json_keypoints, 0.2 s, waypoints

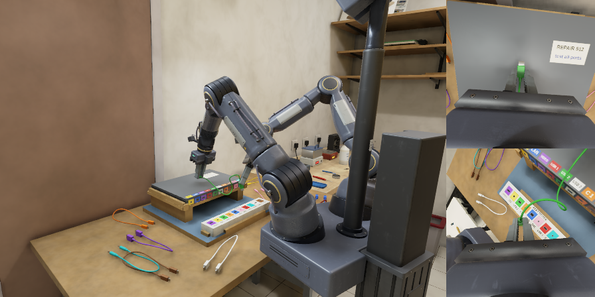R 375 125 181, -5 52 -86, 86 -41 -30, 9. L 597 199 158, 25 7 -97, 25 -97 0, 15. Base. Camera -485 773 543, 82 -53 -21, -54 -84 2
{"right": {"points": [380.7, 62.8, 283.8, 362.2, 130.6, 185.5, 386.9, 118.8, 176.8]}, "left": {"points": [567.3, 191.3, 274.2, 601.8, 182.3, 158.3, 593.2, 215.9, 158.3]}, "base": [0.0, 0.0, 0.000]}

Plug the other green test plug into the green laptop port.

{"right": {"points": [375.4, 91.7, 273.1, 355.1, 158.7, 175.1, 374.6, 156.0, 171.3]}, "left": {"points": [567.1, 191.4, 274.3, 599.8, 189.5, 158.4, 594.8, 208.8, 158.4]}, "base": [0.1, 0.0, 0.000]}
